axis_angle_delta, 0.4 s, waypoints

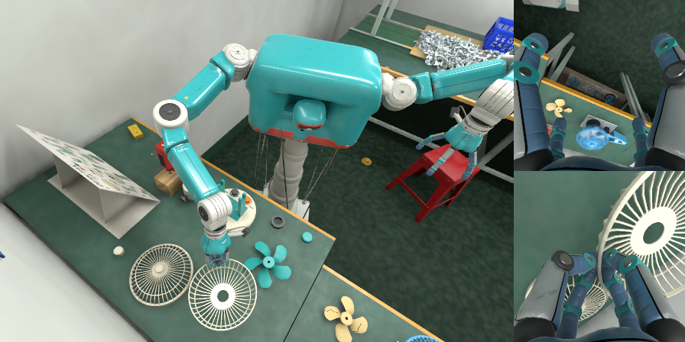R 603 -185 100, 30 7 -95, 91 -33 26, 0, tips 0 -7 121, 6 0 123, 0 6 123, -8 0 122. L 262 397 367, -1 0 -100, -79 61 0, 124, tips 0 69 123, 69 0 124, 0 -69 124, -69 0 124. Base. Camera 870 -67 901, -62 -7 -78, -20 98 8

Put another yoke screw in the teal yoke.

right position: -0.1 0.0 -4.5; rotation: 0.02 -1.00 -0.05 0.3; thumb: 0.1 2.5 -2.0; index: -4.0 0.2 -4.7; middle: 0.1 -3.8 -4.5; ring: 3.8 0.2 -4.2
left position: 0.0 0.0 0.0; gripper: 12.5; thumb: 0.0 -0.1 0.0; index: 0.0 0.0 0.0; middle: 0.0 0.0 0.0; ring: 0.0 0.0 0.0
base: 0.0 0.0 0.0
